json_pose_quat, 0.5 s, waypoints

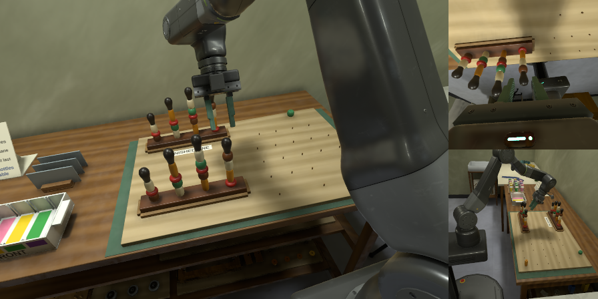R 516 136 215, -50 5 -87, -9 -100 0, 37. Base. Camera 16 243 533, 77 -16 -61, -27 -96 -9
{"arm": {"position": [0.516, 0.136, 0.215], "rotation": [0.013, -0.965, 0.046, 0.258], "gripper": 0.037}, "base": [0.000, 0.000, 0.000]}

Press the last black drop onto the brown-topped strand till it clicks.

{"arm": {"position": [0.554, 0.132, 0.231], "rotation": [0.010, -0.966, 0.043, 0.255], "gripper": 0.070}}
